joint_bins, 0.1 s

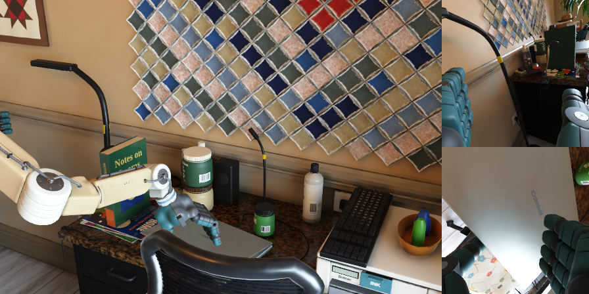R joints -6 61 83 48 -60 36, 424 -695 882, 32 -26 -91, 71 -57 42, 96, tips 0 -64 180, 43 57 183, 14 57 183, -14 57 183, -43 57 183. L joints 18 39 51 128 -78 -25, 587 352 996, 52 -85 -7, -84 -49 -21, 156, tips 0 97 180, 43 -93 183, 14 -93 183, -14 -93 183, -43 -93 183. Torso joints 621. Camera -656 -1390 1716, 81 45 -38, 48 -88 -1

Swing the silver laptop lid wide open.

126 137 136 131 128 136 130 128 129 128 128 128 128 128 128 128 128 128 128 128 128 128 128 128 128 128 128 128 255 128 128 128 128 128 128 128 128 128 128 128 128 128 128 128 128
